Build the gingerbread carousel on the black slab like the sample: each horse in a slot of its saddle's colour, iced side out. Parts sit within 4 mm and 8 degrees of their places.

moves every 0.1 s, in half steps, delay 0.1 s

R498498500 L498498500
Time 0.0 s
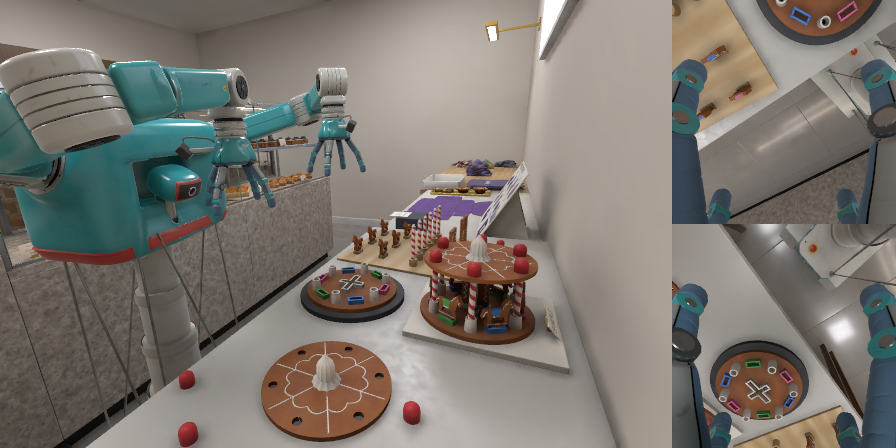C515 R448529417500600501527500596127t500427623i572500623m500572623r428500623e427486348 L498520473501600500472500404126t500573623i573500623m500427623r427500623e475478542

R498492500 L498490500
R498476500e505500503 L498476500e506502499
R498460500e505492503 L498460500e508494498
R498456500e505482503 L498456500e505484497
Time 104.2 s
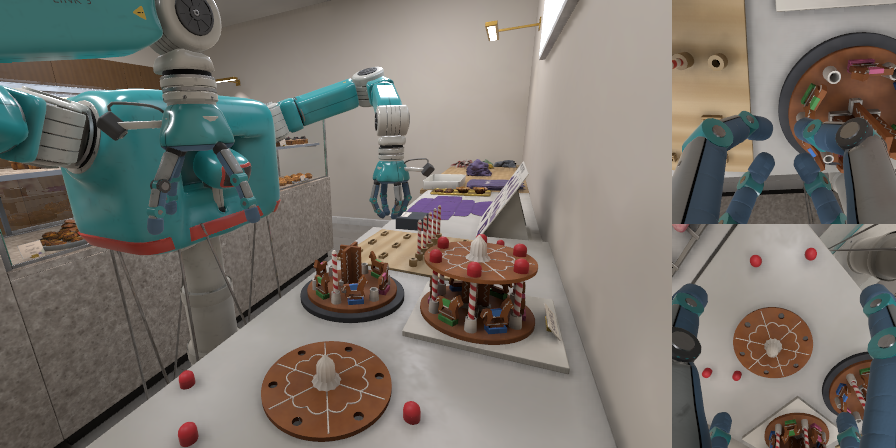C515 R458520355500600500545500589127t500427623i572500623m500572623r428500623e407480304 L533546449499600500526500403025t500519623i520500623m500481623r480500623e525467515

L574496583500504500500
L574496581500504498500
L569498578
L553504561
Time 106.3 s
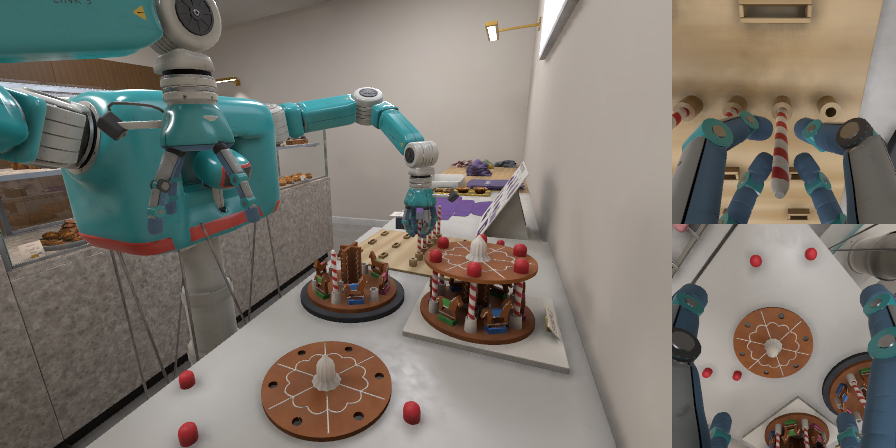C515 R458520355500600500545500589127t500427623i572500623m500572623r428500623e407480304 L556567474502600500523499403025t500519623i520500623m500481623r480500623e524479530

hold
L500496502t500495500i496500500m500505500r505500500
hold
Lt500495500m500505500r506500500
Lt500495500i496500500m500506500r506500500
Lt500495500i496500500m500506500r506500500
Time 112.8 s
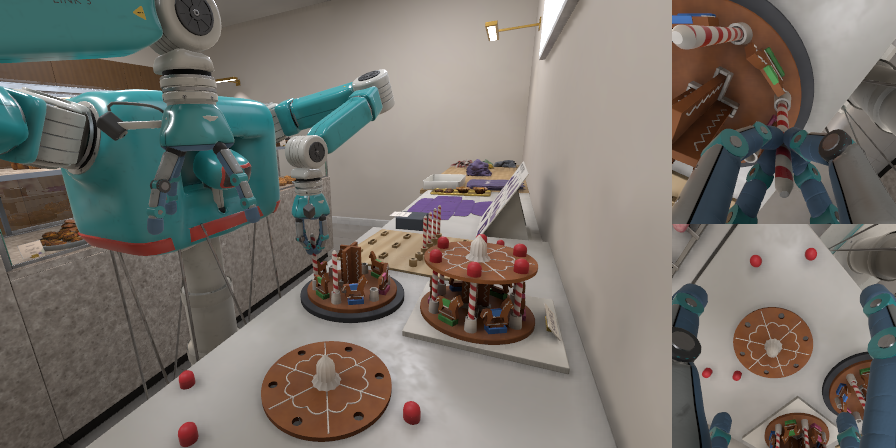C515 R458520355500600500545500589127t500427623i572500623m500572623r428500623e407480304 L484560427501600499434500425004t500509623i510500623m500491624r491500623e524475479

L498498500t499490494m497516491
L498504500t499490494m497516491
L498512500t499490494m497516490r517499490
L498514500t499490495m497516491
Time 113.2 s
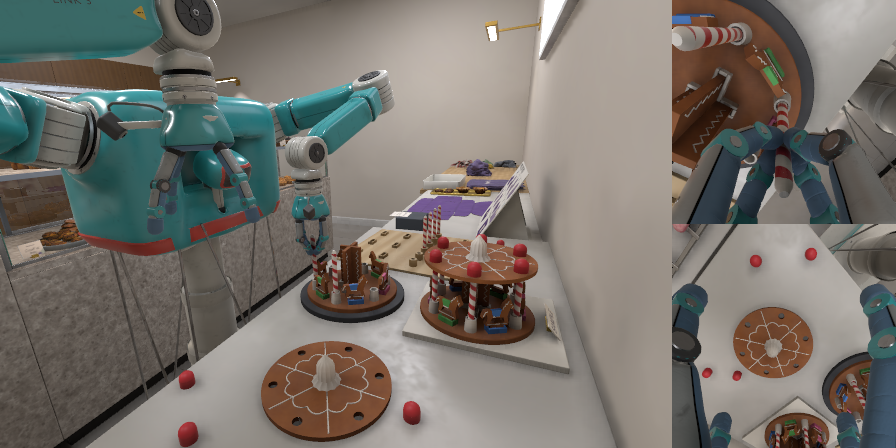C515 R458520355500600500545500589127t500427623i572500623m500572623r428500623e407480304 L484561427501600499434500425004t500508623i510500623m500491624r491500623e524475479

L500510500t499490495m497516491
L500504500t499490495m497516491
Lt499490494m497516490
Lt499490494m497516490
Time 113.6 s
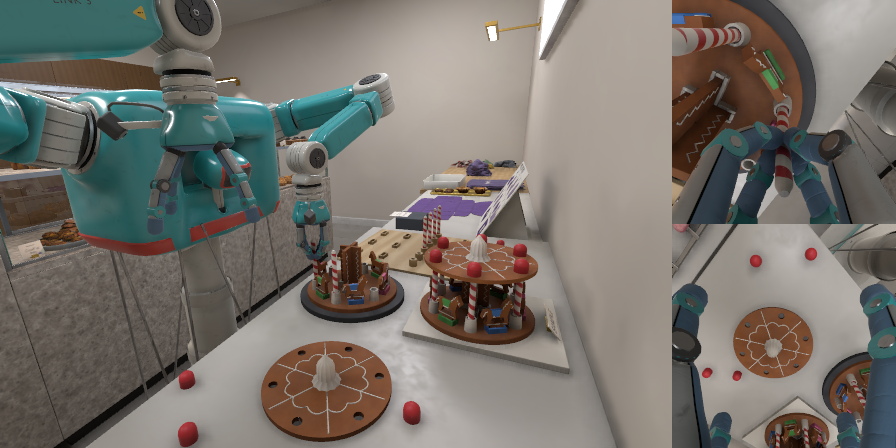C515 R458520355500600500545500589127t500427623i572500623m500572623r428500623e407480304 L484563427501600499434500425004t500509624i510500623m500491624r491500623e524477478

Lt499490494m497516490
L498498502t499492496i491500495m498512493r513500493
L498502502t500497499i497500498m499504498r504500498
L498504500t500501500i501500500m500499500r499500500
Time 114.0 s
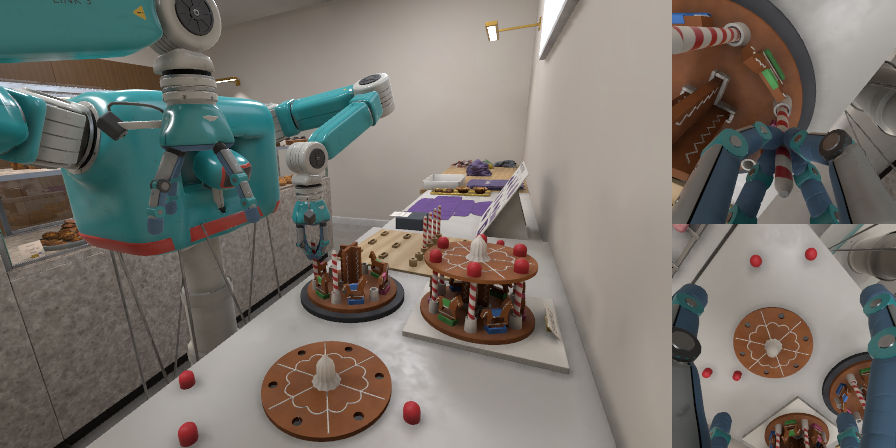C515 R458520355500600500545500589127t500427623i572500623m500572623r428500623e407480304 L484563427501600499434500425005t500509623i510500623m500490623r491500624e524477478

Lt500502500i502500500m500498500r498500500
Lt500503500i503500500m500497500r497500500
Lt500504500i504500500m500496500r496500500
Lt500509499i509500500m500492499r491500499
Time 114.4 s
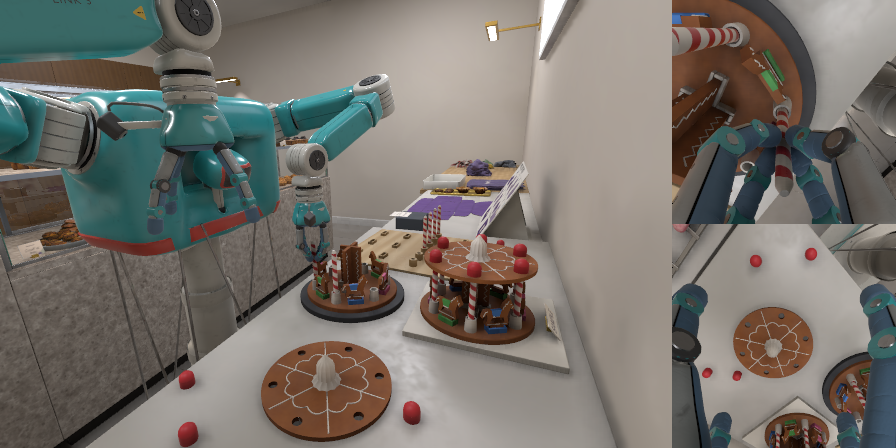C515 R458520355500600500545500589127t500427623i572500623m500572623r428500623e407480304 L484564427501600499434500425010t500511624i512500623m500488624r489500624e524478478

Li507500500
L498494502
L498480502t500502500r497500500
L500462500e497470507
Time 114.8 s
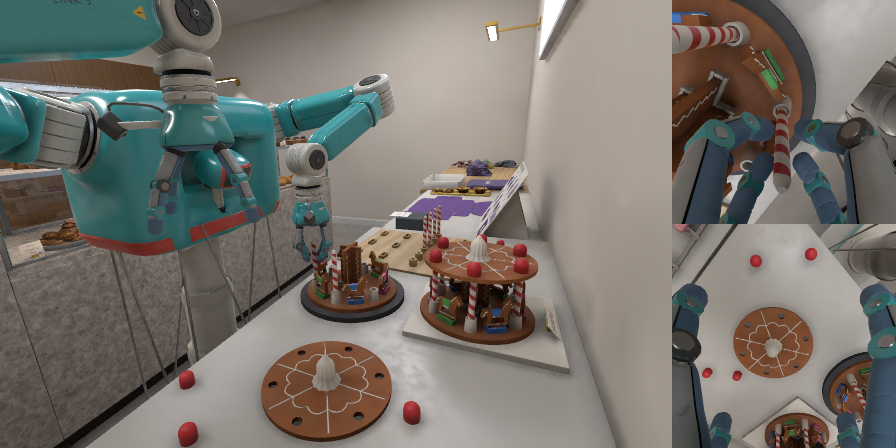C515 R458520355500600500545500589127t500427623i572500623m500572623r428500623e407480304 L484563427501600499434500425025t500519623i519500623m500481623r481500623e524477478

L500444500e494458509
L503432505
L530440525500498500500
L563454546500494500500
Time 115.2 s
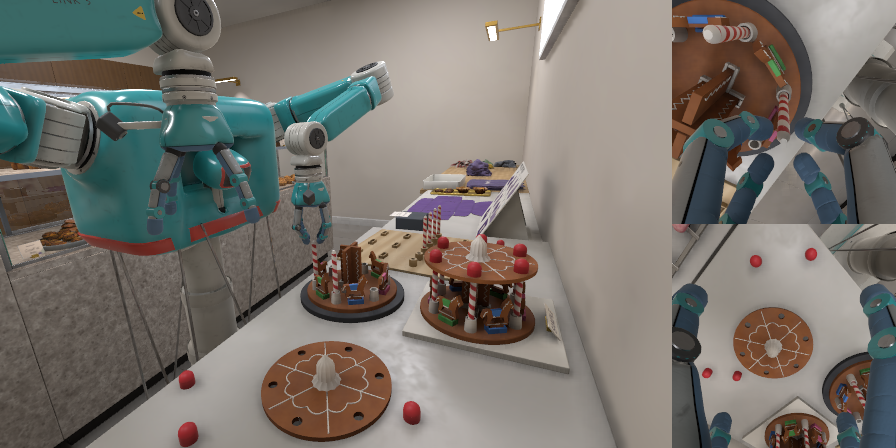C515 R458520355500600500545500589127t500427623i572500623m500572623r428500623e407480304 L485552428501600499434500425026t500520623i520500623m500480623r480500623e524470481

L580474561500482502500
L585488564500472502500
L587494564500466500500e500496600
L587494564500464500500e493494593
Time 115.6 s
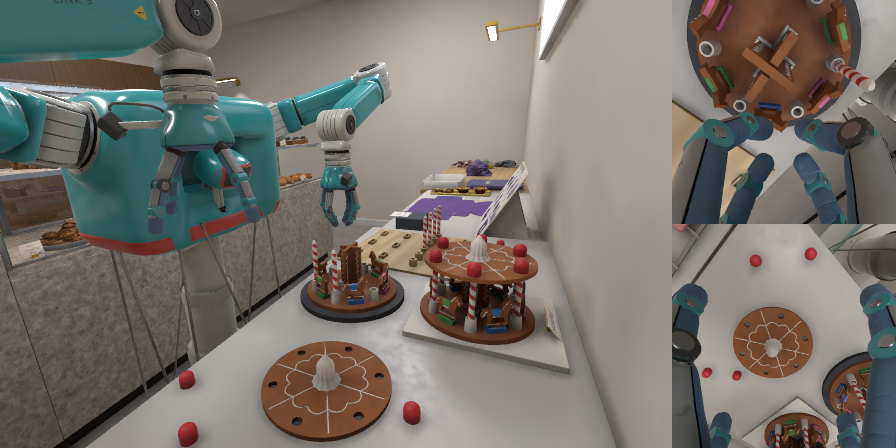C515 R458520355500600500545500590127t500427623i572500623m500572623r428500623e407480304 L503547441501600499446499416026t500520623i520500623m500480623r480500623e526466502

L587494566502462500500
L587496566502462500500
L587494564500464500500
L587494564500464500500
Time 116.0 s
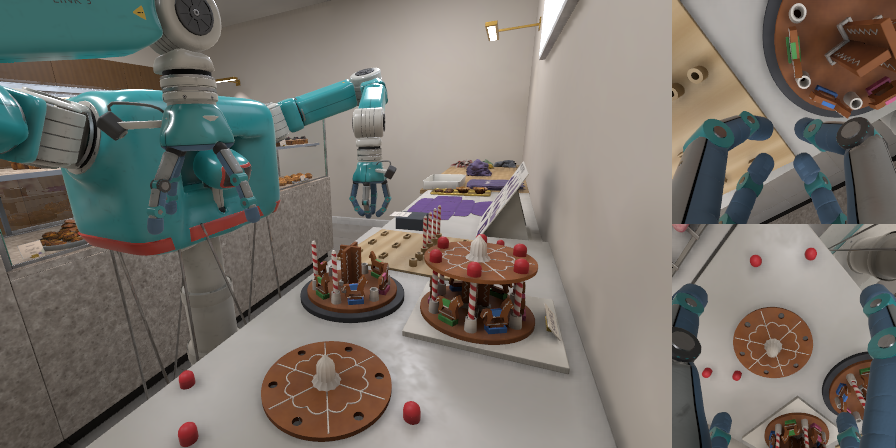C515 R458520355500600500545500589127t500427623i572500623m500572623r428500623e407480304 L522546455500600499472499404026t500520623i520500623m500480623r480500623e524466521

L587494566502462500500
L587494566502462500500
L587496564500464500500e485502536
L587496564500464500500e487500527
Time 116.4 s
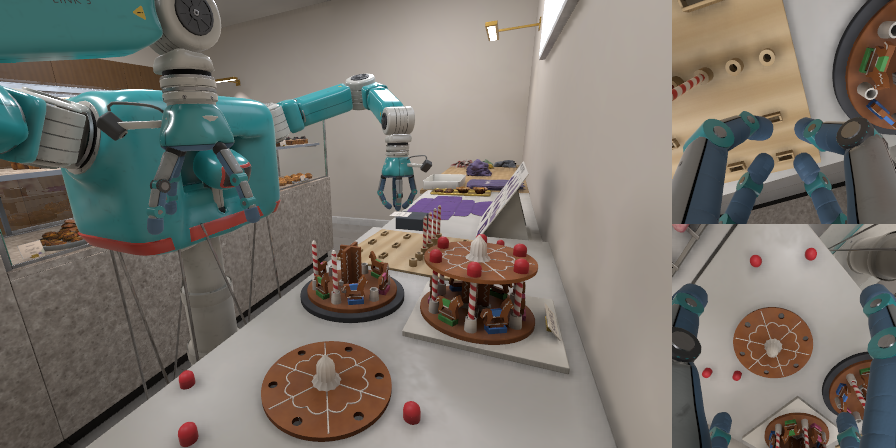C515 R458520355500600500545500589127t500427623i572500623m500572623r428500623e407480304 L541545469500600500499500400026t500520623i520500623m500480623r480500623e520468533

L586494562500468500500
L580498561502474500500
L563506546502484500500
L541512530
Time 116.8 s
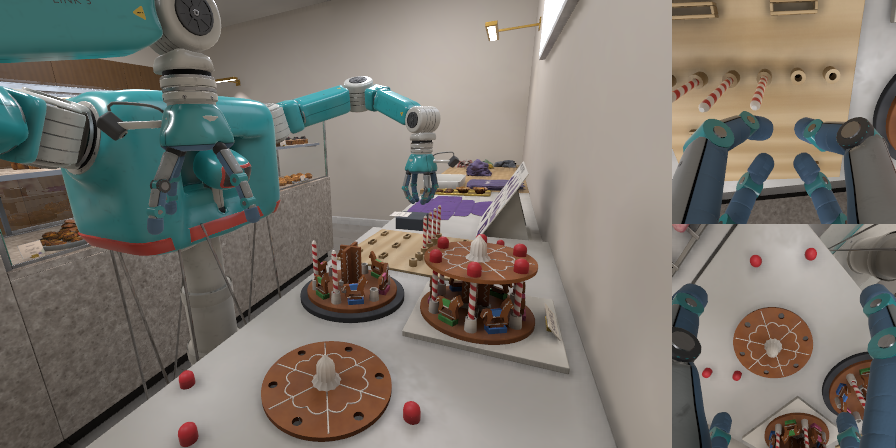C515 R458520355500600500545500589127t500427623i572500623m500572623r428500623e407480304 L559546482499600500521500402026t500520623i520500623m500480623r480500623e518469538

L519508514500498498500
hold
hold
L498496500
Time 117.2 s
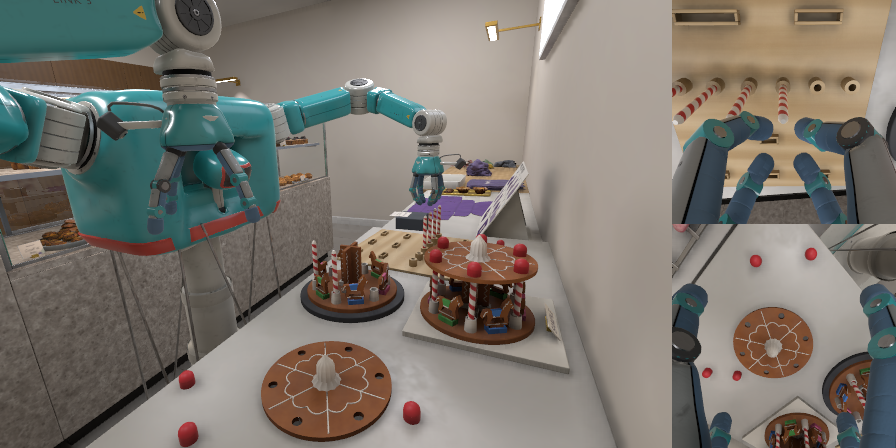C515 R458520355500600500545500589127t500427623i572500623m500572623r428500623e407480304 L563547485500600500523500403026t500520623i520500623m500480623r480500623e519471538

hold
hold
hold
L498496498
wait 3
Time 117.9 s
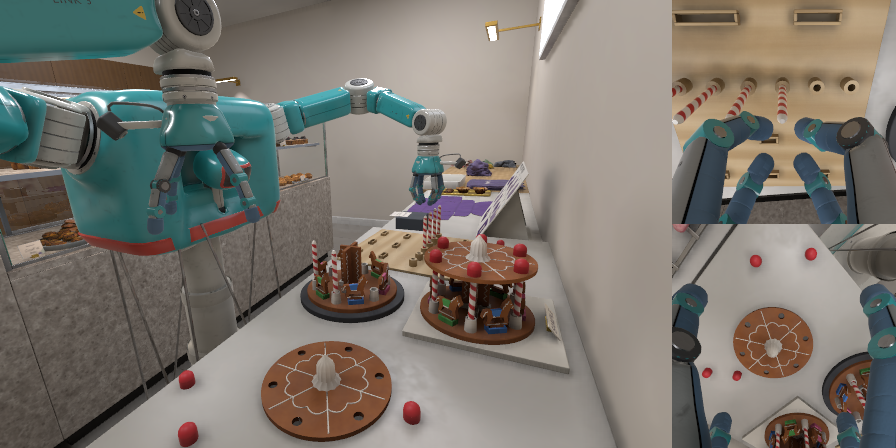C515 R458520355500600500545500589127t500427623i572500623m500572623r428500623e407480304 L563547484500600500523500403026t500520623i520500623m500480623r480500623e519471538

L496516501
L496538503
L496556503
L498562502500500498500
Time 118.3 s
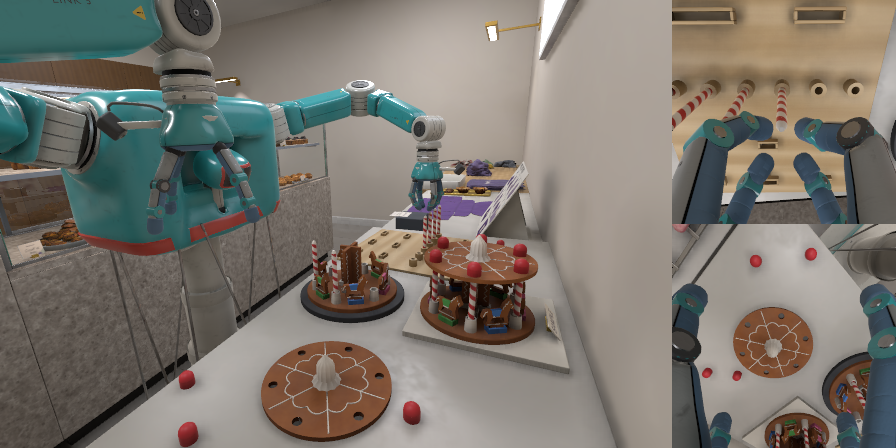C515 R458520355500600500545500589127t500427623i572500623m500572623r428500623e407480304 L562553485500600500522500403026t500520623i520500623m500480623r480500623e519472538

L498556502
L498544500
L498534500
L498526500
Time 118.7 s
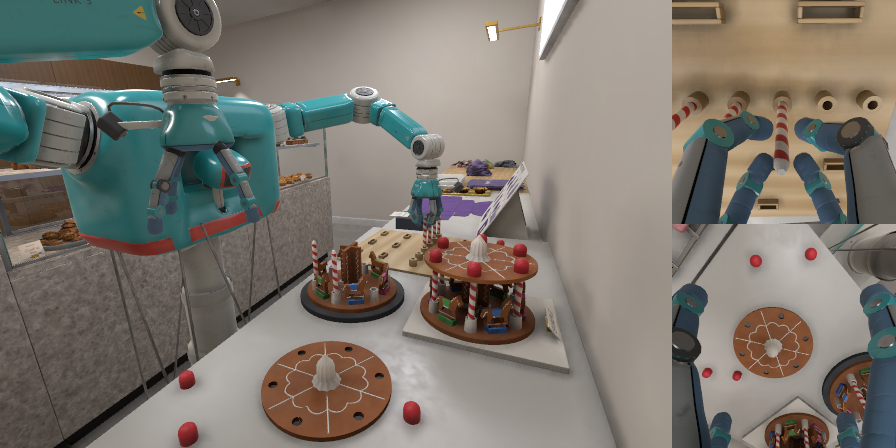C515 R458520355500600500545500589127t500427623i572500623m500572623r428500623e407480304 L562564484501600500522500403026t500520623i520500623m500480623r480500623e522478536

L498512500
L498502500
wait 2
Lt500495500i495500500m500504500r504500500
hold
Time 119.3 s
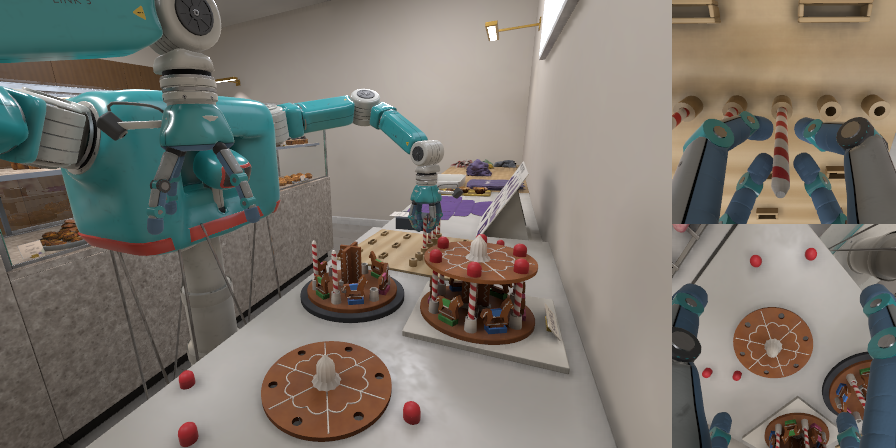C515 R458520355500600500545500589127t500427623i572500623m500572623r428500623e407480304 L562567484501600500522500403026t500520623i520500623m500480623r480500623e522479535

Lt500495500i495500500m500504500r505500500
Lt500495500i495500500m500505500r505500500
Lt500495500i495500500r505500500
Lt500495500i495500500m500505500r505500500
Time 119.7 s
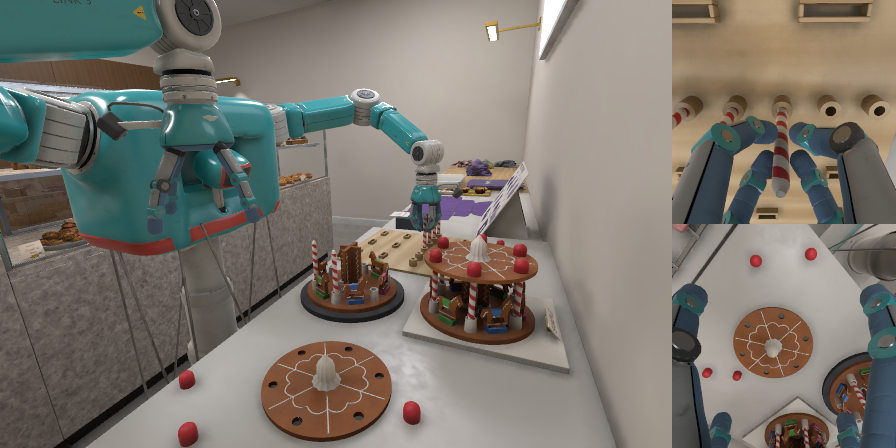C515 R458520355500600500545500589127t500427623i572500623m500572623r428500623e407480304 L562567484501600500522500403016t500514623i515500623m500484623r485500623e522479535

Lt500495500i494500500m500505500r505500500
Lt500495500i494500500m500505500r505500500
Lt500498500i496500500m500501500r505500500
Lt500497498i494500497m500506497r506500497
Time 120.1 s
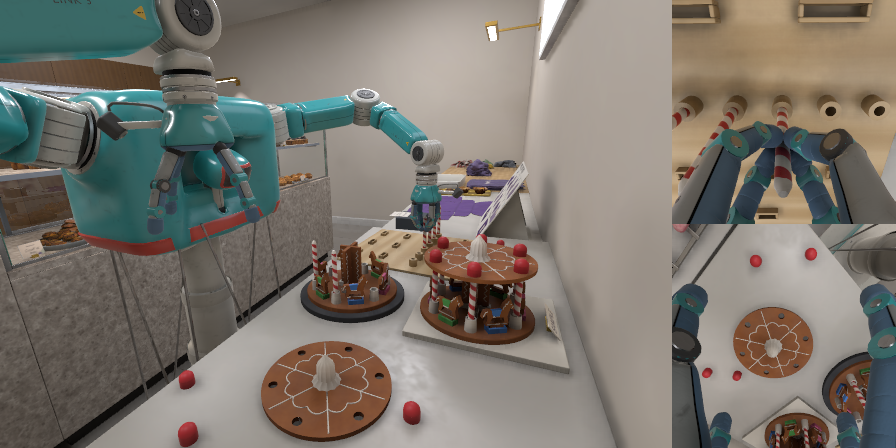C515 R458520355500600500545500589127t500427623i572500623m500572623r428500623e407480304 L562567484501600500522500403007t500509624i510500624m500488624r489500624e522479535

Lt500492494i487500491m500514492r513500492
Lt500487491i480500486m500520487r519500486
L498488500t500487492m500520487r519500487e500490498
L498472500t500488493
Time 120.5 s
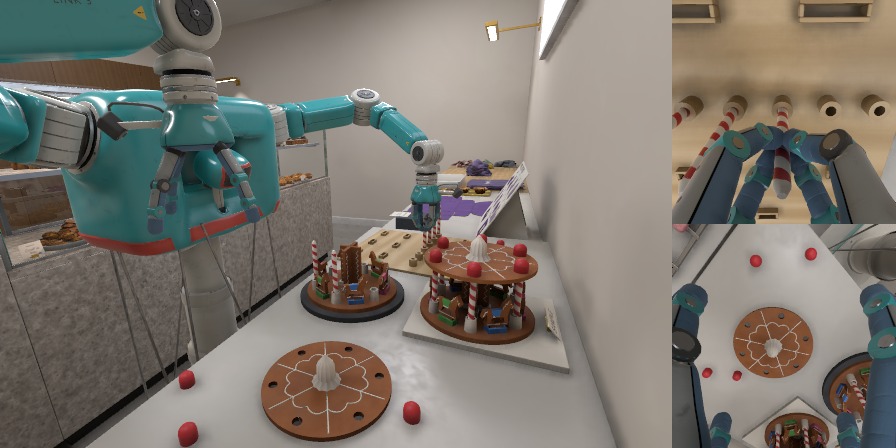C515 R458520355500600500545500589127t500427623i572500623m500572623r428500623e407480304 L562567484501600500522500403005t500507622i509500623m500489623r491500623e522479535

L497452496m500519488
L492436489t500489493
L479432470500504500500
L462440443500508500500
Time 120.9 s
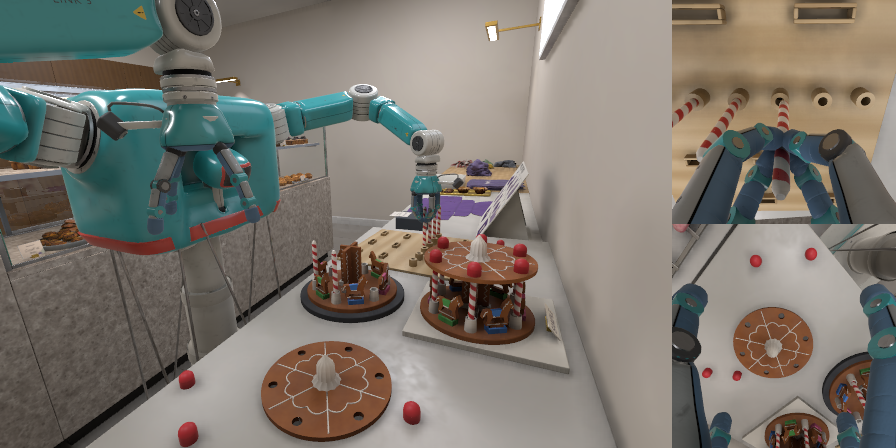C515 R458520355500600500545500589127t500427623i572500623m500572623r428500623e407480304 L562559483501600500522499403004t500507622i508500623m500489623r491500623e521475537

L449454421500514502500
L443468410500516502500e514480450
L440478408500516500500
L440482408500518500500
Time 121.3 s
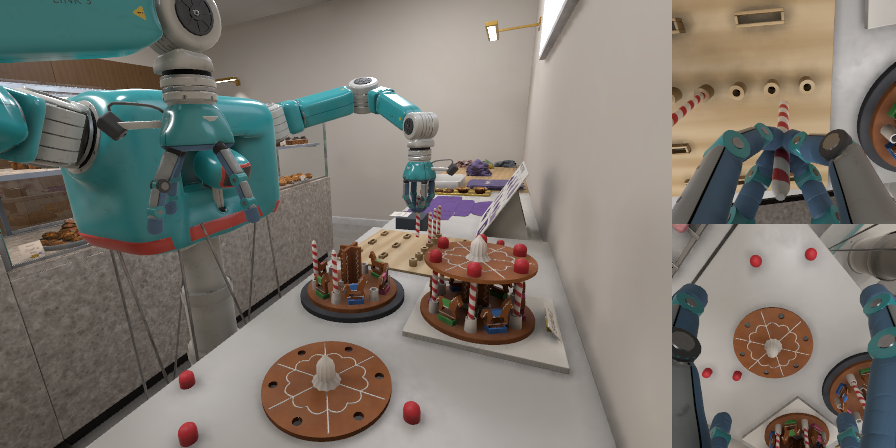C515 R458520355500600500545500590127t500427623i572500623m500572623r428500623e407480304 L552549468500600500514500401004t500507622i508500623m500489623r491500623e522470530

L440482408500518500500
L442484408500518502500
L442484408498518502500
L440484408498516500500e506490419
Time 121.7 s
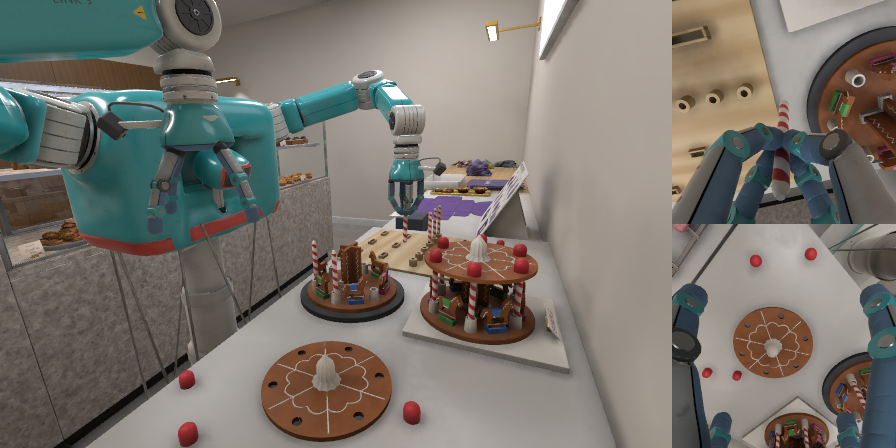C515 R458520355500600500545500589127t500427623i572500623m500572623r428500623e407480304 L539546448500600500501500400004t500507622i508500623m500489623r491500623e526468516

L440484408500516500500e501488414
L440486408500518500500e496494411
L442490408498516500500
L443492410498514500500
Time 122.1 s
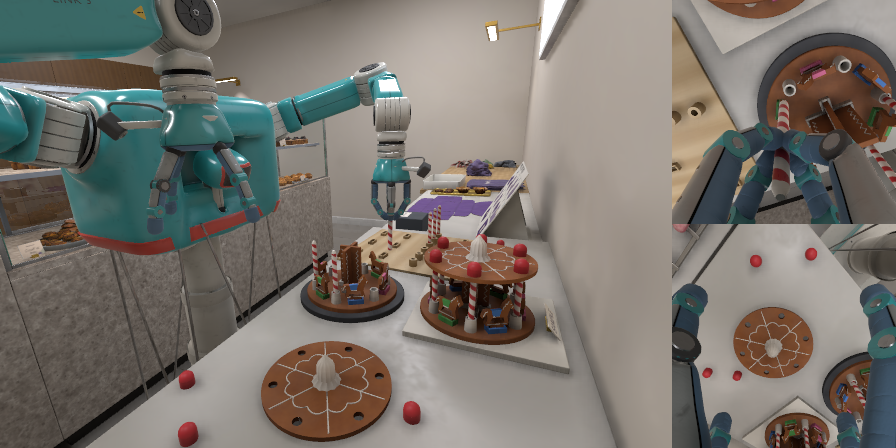C515 R458520355500600500545500589127t500427623i572500623m500572623r428500623e407480304 L525543426500600500486500401004t500507622i508500623m500489623r491500623e526467493

L452502424500510500500
L468518452
L483522477
L493512493
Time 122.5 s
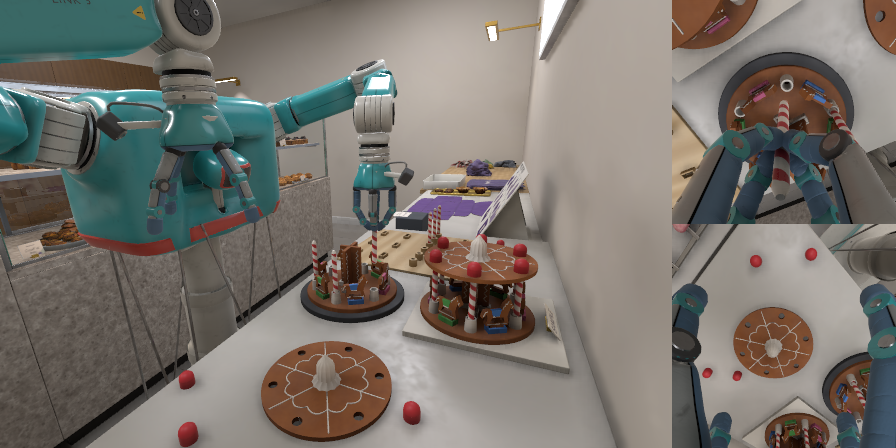C515 R458520354500600500545500589127t500427623i572500623m500572623r428500623e407480304 L517544412500600500481500402004t500507622i508500623m500489623r491500623e524469481

hold
hold
hold
L500514502502500498500
